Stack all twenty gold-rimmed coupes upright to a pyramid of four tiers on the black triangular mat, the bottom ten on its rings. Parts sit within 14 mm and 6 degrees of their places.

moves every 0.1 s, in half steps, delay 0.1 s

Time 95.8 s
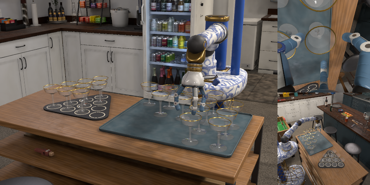C517 R550619568493598480415484450095t500444646i548527647m452528647e591556653

R501542498
R499540496
R499530497
R499516497
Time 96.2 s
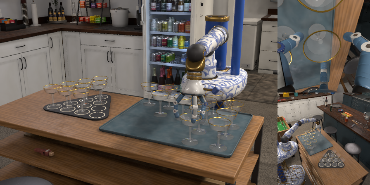C517 R549627567493598480415484450097t500443646i548528647m451528647e591559651

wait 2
R500500500
hold
Rt500506500i496498500m504498500
Rt500511500i491495500m509495500
Rt500512500i490494500m510494500
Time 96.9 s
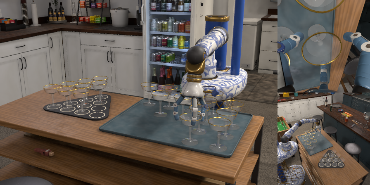C517 R550628567493598480415484450092t500447646i547527647m453527647e591560651

Rt500510500i490494500m510494500
Rt500503500i496497500m504497500
Rt500506499i493496499m509495499
Rt500510498i487493497m514492497
hold
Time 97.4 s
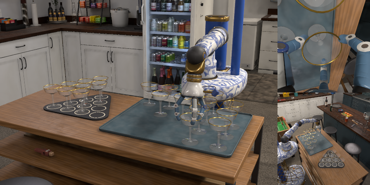C517 R549628567493598480415484450074t500455647i538522647m460523647e591560651

R500492500t500510498m513492497
R499474502i489494498
R499458504
R494454506m513491497
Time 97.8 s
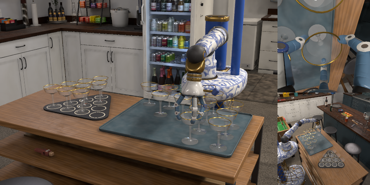C517 R549625567493598480415484450073t500456646i537521646m461523647e591558652

R481462515500504500500e498486506
R462476528500506500500
R443484543500510500500
R424486556500512500500
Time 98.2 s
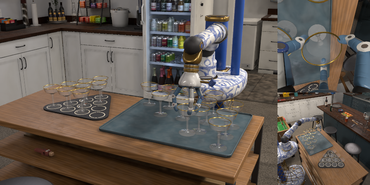C517 R544618571493598480413484453073t500455646i537521646m461523646e590553654

R413486563500514500500
R410486567500516500500
R410486567502516501500e474482511
R410486567502514501500e470488510
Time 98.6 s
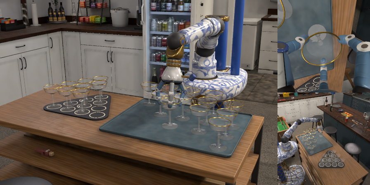C517 R525616585491598481409484462073t500455646i537521646m461522646e585547657

R410488567502514501500e463488512
R410488567500514500500e459490512
R412486567500516500500
R413486565502516501500m512491497
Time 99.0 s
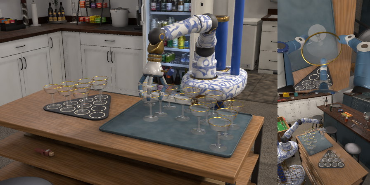C517 R506613599489598482405484472073t500455646i537521646m461522646e576545660

R411488565502514501500
R410488567500514500500
R410488567499516502500
R413488565499516502500e443510514
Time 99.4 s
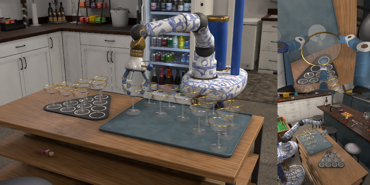C517 R486611613487598484403484483073t500455646i537521646m461522646e564545664

R413488565500514500500e438518517
R410488567502514501500
R410492567501514503500
R413502565499514502500
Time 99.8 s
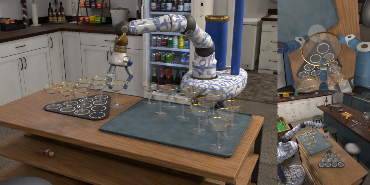C517 R467608627485598486401484494073t500455646i537521646m461522646e550549669

R416514562500514500500
R424532556500514500500
R440542544499512502500
R465542527499510502500i490493498
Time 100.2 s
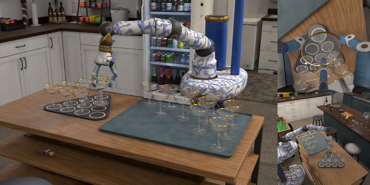C517 R450613640484598488401484504073t500455646i537521646m461522646e536556676

R483532514
R494516506
R497502501
hold
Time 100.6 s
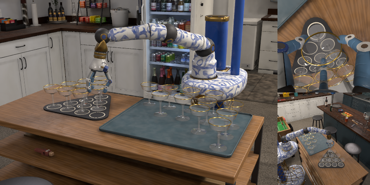C517 R446619643483598488402484507073t500455646i537521646m461522646e534558677

hold
hold
R502504501
R500510500
R500510500
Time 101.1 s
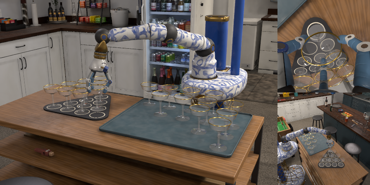C517 R446620643483598488402484507073t500455646i537521646m461522646e534559676

R499510502m511491498
R501510503499500497500
R500510500
R499510502
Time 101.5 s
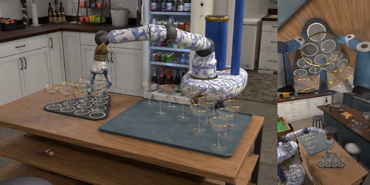C517 R446622643484598487401485507073t500455646i537521646m460522646e534560676

R499510502
R500510500
R500510500
R502510501
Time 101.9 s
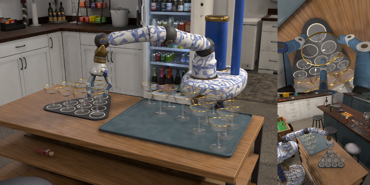C517 R446625643484598487401485507073t500455646i537521646m460522646e534560676

R502510501
R500510500
R500508500
R499506502
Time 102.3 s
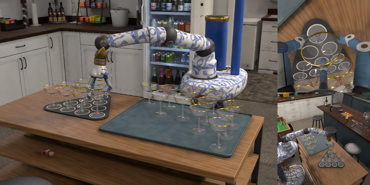C517 R446627643484598487401485507073t500455646i537521646m460522646e534561675

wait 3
R500500500t500505499i496496499m506495499
Rt500499500i500500501m501500500
Ri501501500m499500500
Rt500499500i501501500m498501500
Rt500498500i501501500m498501500
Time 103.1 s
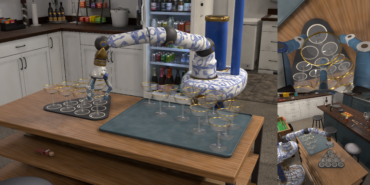C517 R446628643484598487401485507077t500452646i539522647m459523646e534561675

Rt500497500i502502500m498501500
Rt500493500i507505500m495503500
Rt500495500
Rm497503500
hold
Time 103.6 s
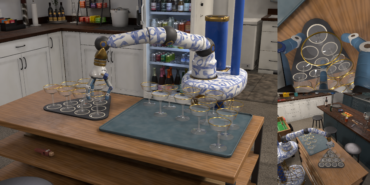C517 R446628643484598487401485507090t500447646i545526647m454526646e534561675

R502488501e504502495
R503470503e504492499
R506456502
R506450502
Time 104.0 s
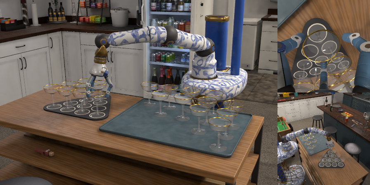C517 R447622644484598487401485507090t500447646i546526647m454527646e535559675

R519460493
R539476483501500498500
R565486472503500497500
R585488463503498497500
